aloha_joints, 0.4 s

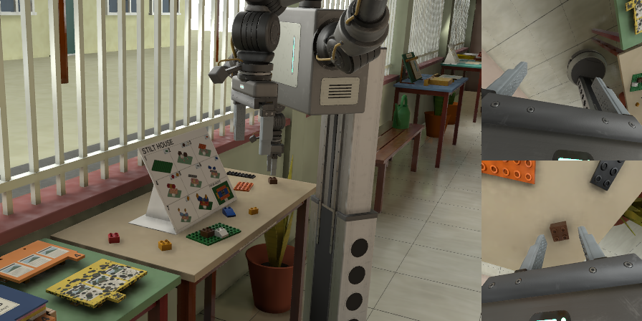R joints -22 70 -119 72 49 -7 -72, -176 -630 53, 0 0 -100, -20 -98 0, 54. L joints -29 128 20 115 -63 24 138, 427 468 466, 0 0 -100, 0 -100 0, 110. Torso joints 926. Base. Camera 894 1481 725, -39 -88 -26, -92 39 4
[-0.499, 2.238, 0.354, 2.011, -1.092, 0.414, 2.400, 1.00, -0.389, 1.219, -2.074, 1.248, 0.860, -0.119, -1.256, 0.49, 0.926, 0.000, 0.000, 0.000]

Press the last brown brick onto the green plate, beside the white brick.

[-0.499, 2.238, 0.354, 2.011, -1.093, 0.414, 2.400, 1.00, -0.397, 1.193, -2.065, 1.223, 0.854, -0.125, -1.238, 0.49, 0.926, 0.000, 0.000, 0.000]
